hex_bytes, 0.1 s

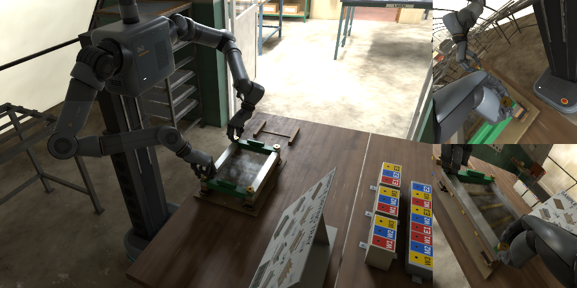R -98 794 941, 0 100 0, 100 0 -7, 18, tips 16 30 123, 25 64 124, 6 65 124, -14 43 56. L 40 795 1201, 0 100 1, 71 0 70, 18, tips 18 -31 123, 25 -67 124, 6 -65 124, -14 -43 56. Base. Camera 893, -4 57 82, 100 6 0

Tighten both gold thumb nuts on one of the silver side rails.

8037FB8007FE803852F72800800800800800800800800800800800800800800800800800800F7A800800800800800800800800800800800800800800800
